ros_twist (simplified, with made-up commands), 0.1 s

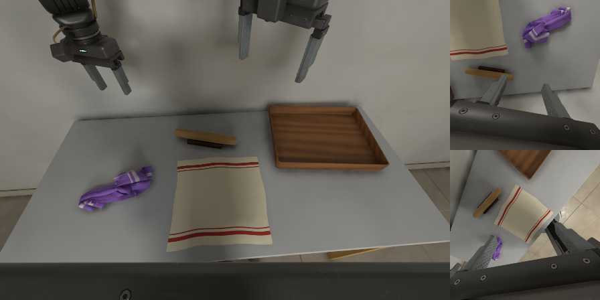R 451 -86 489, 0 0 -100, -64 -77 0, 110. L 555 299 364, 0 0 -100, 26 97 0, 66. Base. Head 0 54. Camera 125 -1 667, 59 0 -81, 0 -100 0

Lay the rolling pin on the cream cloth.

right_twist: {linear: {x: -0.005, y: 0.000, z: 0.007}, angular: {x: 0.02, y: 0.03, z: -1.94}}
right_gripper: {position: 0.110}
left_twist: {linear: {x: 0.052, y: -0.103, z: -0.127}, angular: {x: 0.02, y: -0.06, z: -0.79}}
left_gripper: {position: 0.066}
cmd_vel: {linear: {x: 0.000, y: 0.000}, angular: {z: 0.00}}
head: {pan: 0.00, tilt: 0.00}
